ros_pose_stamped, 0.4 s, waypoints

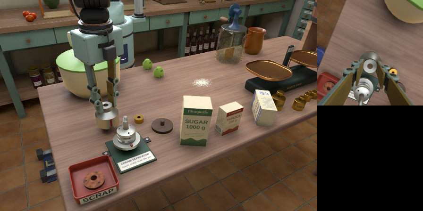R 775 -273 115, -1 0 -100, -31 95 0, 39. Camera 1420 -435 555, -72 40 -57, 48 88 2
pose: {position: {x: 0.7747, y: -0.2735, z: 0.1147}, orientation: {x: 0.156, y: -0.988, z: 0.001, w: 0.003}}
gripper: {position: 0.0389}

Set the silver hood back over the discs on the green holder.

pose: {position: {x: 0.8234, y: -0.2636, z: 0.2093}, orientation: {x: 0.157, y: -0.988, z: 0.001, w: 0.004}}
gripper: {position: 0.0294}
